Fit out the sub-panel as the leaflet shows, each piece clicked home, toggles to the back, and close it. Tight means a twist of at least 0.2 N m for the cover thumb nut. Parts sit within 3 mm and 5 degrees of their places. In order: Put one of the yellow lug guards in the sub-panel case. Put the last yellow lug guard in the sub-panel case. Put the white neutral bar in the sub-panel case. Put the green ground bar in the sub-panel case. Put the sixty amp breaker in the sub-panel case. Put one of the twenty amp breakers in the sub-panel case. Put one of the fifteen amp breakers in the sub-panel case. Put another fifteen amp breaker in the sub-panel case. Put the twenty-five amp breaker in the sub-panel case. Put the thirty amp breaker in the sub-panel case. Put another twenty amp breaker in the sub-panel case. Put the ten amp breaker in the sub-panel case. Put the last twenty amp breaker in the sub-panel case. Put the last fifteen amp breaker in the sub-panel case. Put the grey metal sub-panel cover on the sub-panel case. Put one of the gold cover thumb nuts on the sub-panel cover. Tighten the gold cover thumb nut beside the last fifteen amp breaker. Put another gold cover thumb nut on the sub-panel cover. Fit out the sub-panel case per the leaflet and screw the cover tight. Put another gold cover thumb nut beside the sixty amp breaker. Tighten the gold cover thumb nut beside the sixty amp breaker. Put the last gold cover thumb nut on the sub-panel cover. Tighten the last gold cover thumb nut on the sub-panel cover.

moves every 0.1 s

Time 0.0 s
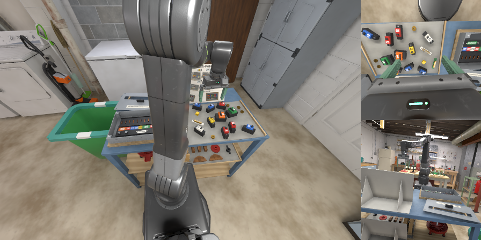C548 R542605375500600500402500481110e498512301

R499500499500500500460
R502501503500502500460
R505504509500506500460
R512512519500512500460
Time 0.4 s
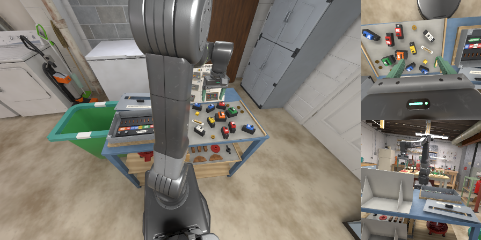C548 R544607378500600500401500487076e499513303

R520522531500520500460
R528529542500527500468
R532531549500531499500
R534531551500533499500
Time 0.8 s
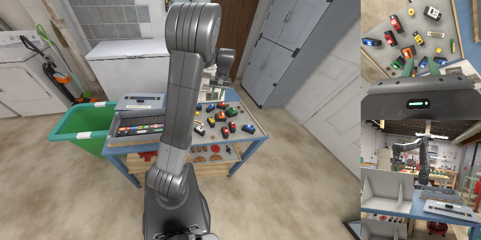C548 R556619397500600499404500529037e508521324

R534531552501534500500
R535531552501534500500
R535531552501534499500
R534531552501534499500
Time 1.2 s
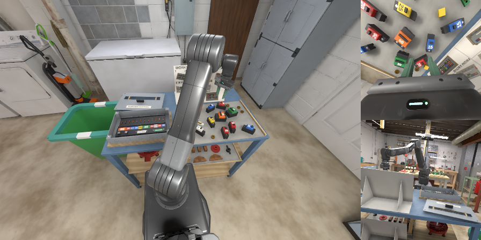C548 R572634420500600499431500573037e521538347

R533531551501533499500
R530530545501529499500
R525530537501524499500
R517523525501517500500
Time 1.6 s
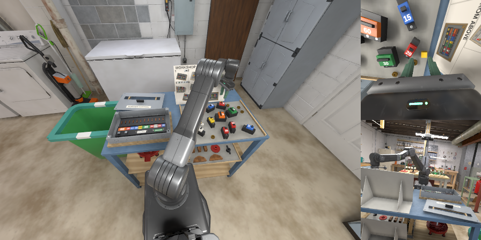C548 R584647439500600499466501594037e530563365

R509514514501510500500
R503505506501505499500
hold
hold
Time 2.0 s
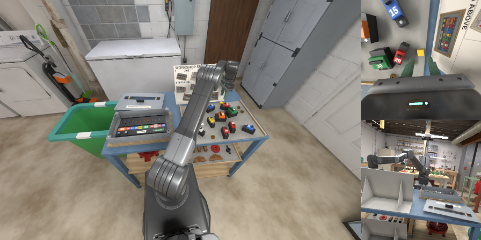C548 R585650442500600500472500596037e532570368

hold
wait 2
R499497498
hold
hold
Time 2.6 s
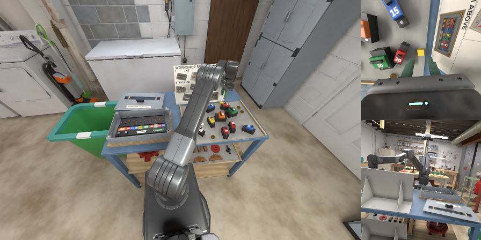C548 R585649441500600500472500596037e532569368

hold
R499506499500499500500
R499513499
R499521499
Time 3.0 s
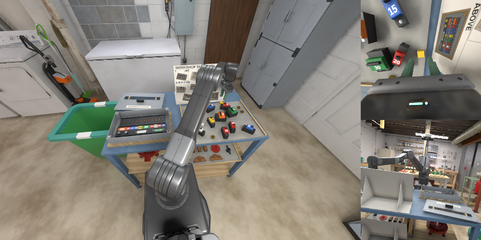C548 R585654441500600500471500596037e532570368

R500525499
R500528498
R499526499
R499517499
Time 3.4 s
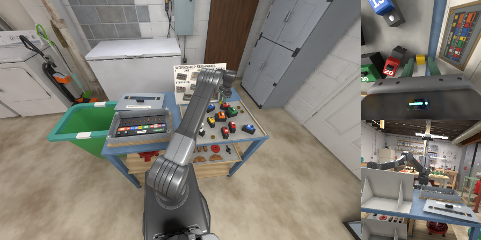C548 R585666441500600500471500596037e533575370

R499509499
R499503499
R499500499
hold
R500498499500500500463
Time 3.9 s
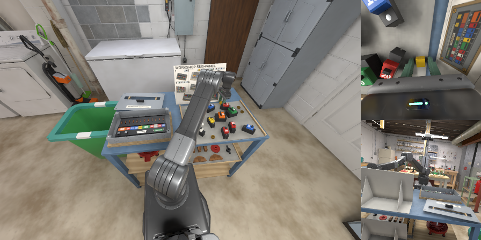C548 R585667441500600500471500596037e534576371

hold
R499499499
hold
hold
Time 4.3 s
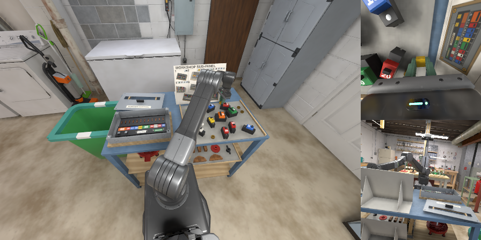C548 R585667441500600500471500596022e534577371

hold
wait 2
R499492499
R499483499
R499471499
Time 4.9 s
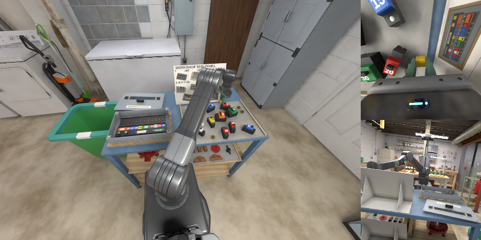C548 R585663441500600500471500596023e533575370

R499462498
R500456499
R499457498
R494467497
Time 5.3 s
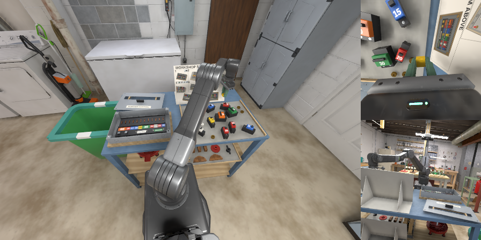C548 R585645441500600500471500596023e532568367

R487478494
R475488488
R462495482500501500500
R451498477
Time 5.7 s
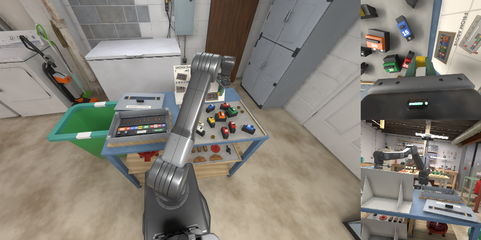C548 R572641435500600500472500596023e525556362

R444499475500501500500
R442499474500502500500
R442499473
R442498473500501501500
